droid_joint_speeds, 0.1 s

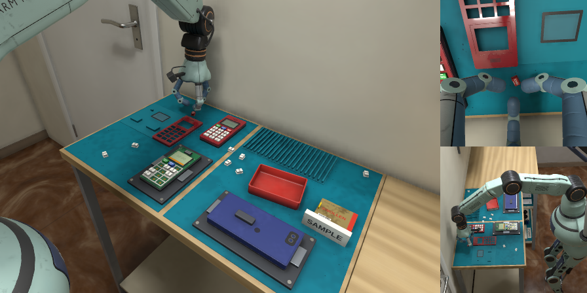R joints -11 62 57 0 61 -45, 621 127 32, -9 -1 -100, 56 83 -5, 24, tips 0 -20 132, 17 10 132, -17 10 132. Torso joints 310. Base. Camera 34 -376 471, 66 44 -61, 58 -81 4

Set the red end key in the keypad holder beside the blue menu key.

[0.01, 0.14, -0.16, 0.00, 0.02, -0.01, 0.83, 0.000, 0.000, 0.000, 0.000, 0.000, 0.000, 0.000, 0.000, 0.000, 0.000, 0.000, 0.000, 0.00]
